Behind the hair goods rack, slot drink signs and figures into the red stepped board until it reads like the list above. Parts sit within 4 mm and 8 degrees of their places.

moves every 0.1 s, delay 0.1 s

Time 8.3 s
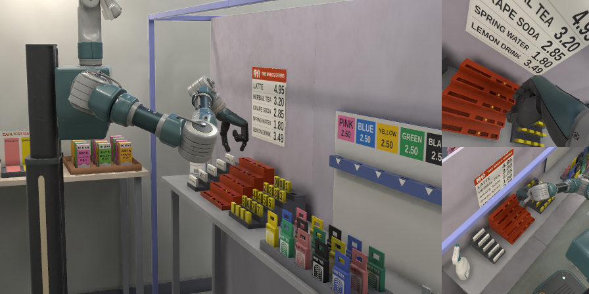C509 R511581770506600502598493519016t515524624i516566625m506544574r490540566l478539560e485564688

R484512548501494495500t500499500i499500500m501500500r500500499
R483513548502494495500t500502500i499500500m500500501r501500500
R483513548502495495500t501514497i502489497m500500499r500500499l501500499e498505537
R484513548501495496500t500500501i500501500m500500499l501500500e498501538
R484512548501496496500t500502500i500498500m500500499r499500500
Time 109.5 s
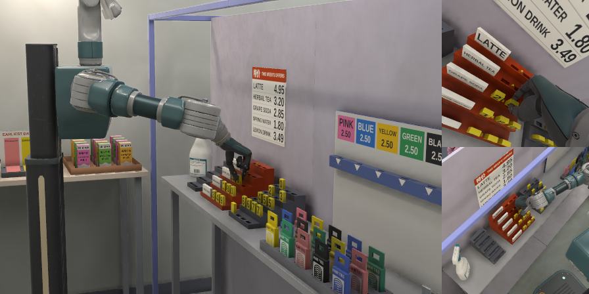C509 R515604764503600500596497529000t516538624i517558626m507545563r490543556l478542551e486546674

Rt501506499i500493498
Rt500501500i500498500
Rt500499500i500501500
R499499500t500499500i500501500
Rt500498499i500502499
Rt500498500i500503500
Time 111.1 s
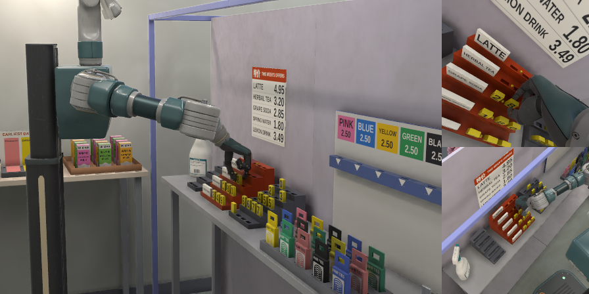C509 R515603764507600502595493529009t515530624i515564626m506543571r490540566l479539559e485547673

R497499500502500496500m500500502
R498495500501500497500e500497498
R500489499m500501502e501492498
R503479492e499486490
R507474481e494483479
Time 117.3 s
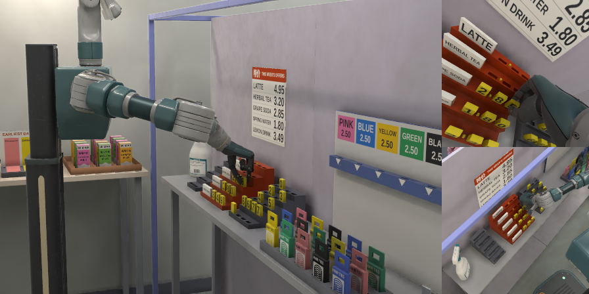C509 R518604756515599504595485529003t515533624i516558626m507545563r490542556l478542551e482547664

R498499500t500495500m500500504r500499504
R498496500500500499500t500498500m500499504l501498505
R499491500500500499500m500499507r500499507l501499504
R501482498l501498504
R504475493m499501504r500500504l501498503e499482492
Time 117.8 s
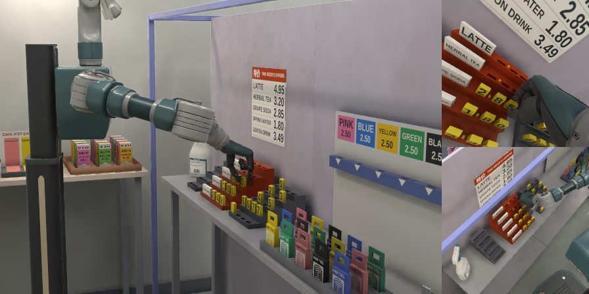C509 R518601756517598505594483529009t515530624i515565626m507544570r490540563l478539556e482546663

R511473481m499500502r500500502l501499503
R516477469500499500500m500500502r500500502
R521485459500499499500m500500502
R524494455500498499500m500500502l500501501
R525501454501498499500e474495468
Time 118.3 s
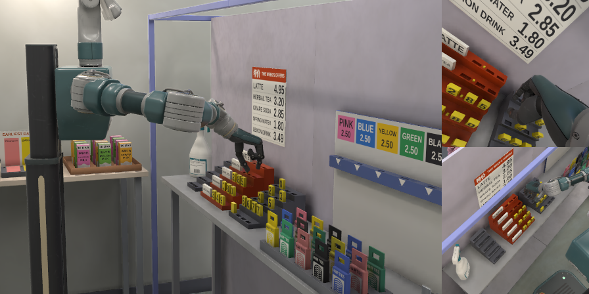C509 R528591739518598505594482530009t515530624i515565626m506544573r490540566l479538559e474539649

R525504454501498499500e474493470
R525506454500498498500l500500501
R524508455500498499500
R522509458
R520509463
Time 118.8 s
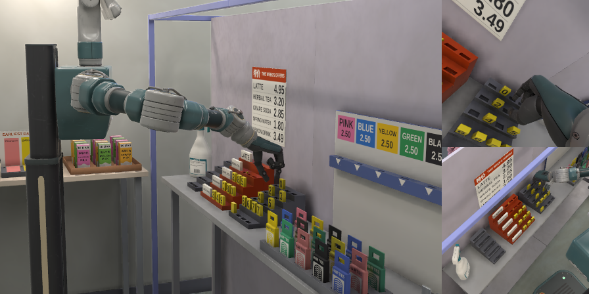C509 R541595716518598507592480533009t515530624i515565626m506544574r490540566l479539560e462537637

R514509474500500499500
R508508484
R503505494
R500502498
hold
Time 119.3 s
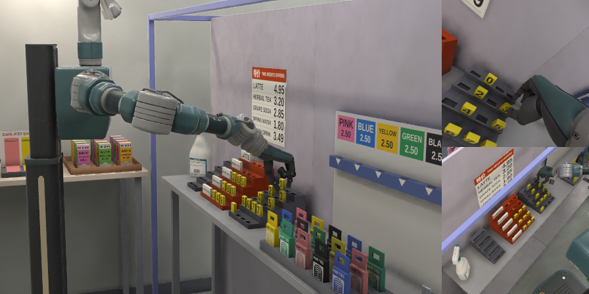C509 R546598708519598507592480533009t515530624i515565626m506544574r490540566l479539560e460538635

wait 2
R499499501
R499505501t501504500i501493499
R499517501
R499520501t500504500e503506503
R499512501t500504500i500496500
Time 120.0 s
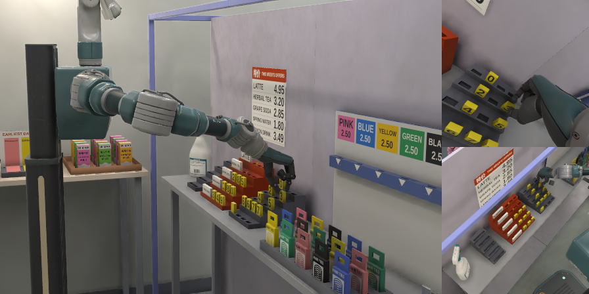C509 R545603708519598507592480533003t515533624i516559625m506544574r490540566l479539560e460540636

hold
Rt500502500i500497500
R499500501t500503499i500497499
Rt501507497i501493497m500500497r500500498l500500498
R499495501t501509497i502492497r500500497l501500497
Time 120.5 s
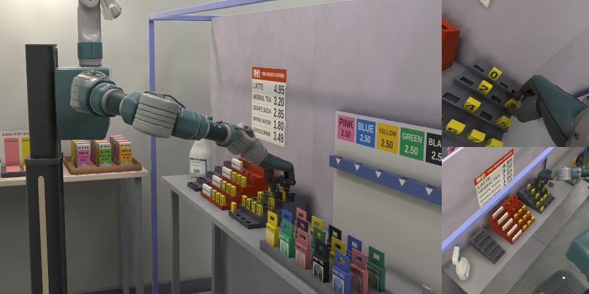C509 R545604708519598507592480533001t515535624i516557626m506544574r490540566l479539560e460540636

R499486501m500500497
R497475507t501510497i501492497m500500497r500500497l501501497
R493469517m500500497r500500497
R488469531m500500497l501500498
R484474544499500501500m500500497r500500497l500500498e518492515
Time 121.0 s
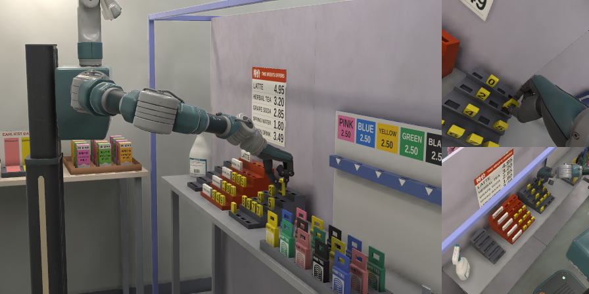C509 R544594712519598507592479533000t515536624i516556625m506544569r490540561l479540555e462536637

R481480552499501501500e525493523
R480485555499501502500m500500497r500501497l500500498e528495528
R479488555499502502500e528499531
R479488555500502502500m500500497r500501498l500501498e529498537
R478490556500502502500e528498539
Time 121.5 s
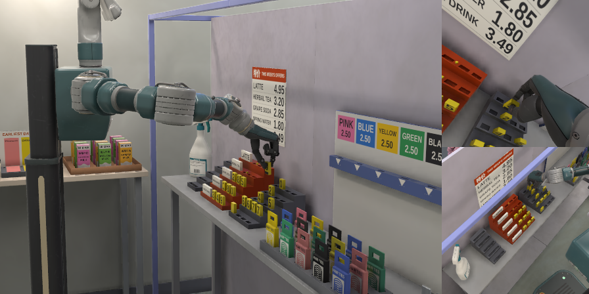C509 R534585738517598505593482531000t515536624i516556625m506544565r490541558l479540553e476534652

R478492556499501502500e527498543
R479492556499501501500m500501498r500501499l500501499e526496549
R479497556499501501500
R480505552
R482514546r499502499
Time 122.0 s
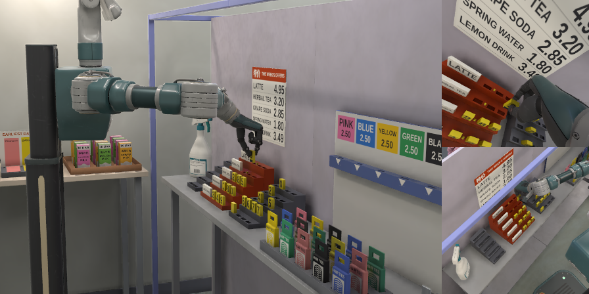C509 R524583764514599504594485529000t515536624i516556625m506545563r490542556l478541551e487533671

R486522533
R492523518e503513518
R497516506e501506508
R499508501
R499502501
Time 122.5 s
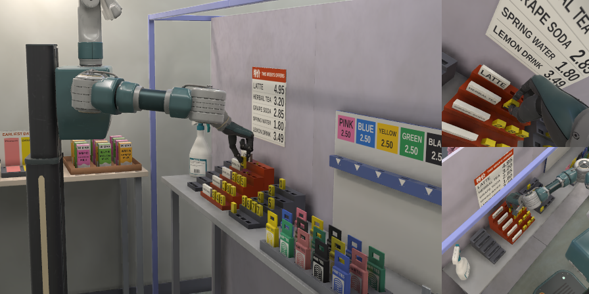C509 R519592778514599504595486529000t515536624i516556625m506545562r490543556l478541551e490538685

hold
hold
hold
R500503500
R502506499
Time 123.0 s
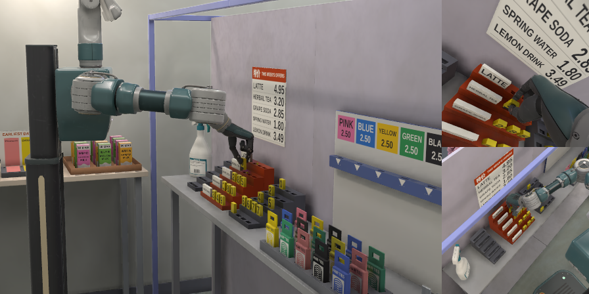C509 R519593778514599504594485529000t515536624i516556625m506545562r490543556l478541551e490539685

R503508498
R503507499
R500508500
R498507501
R498505502
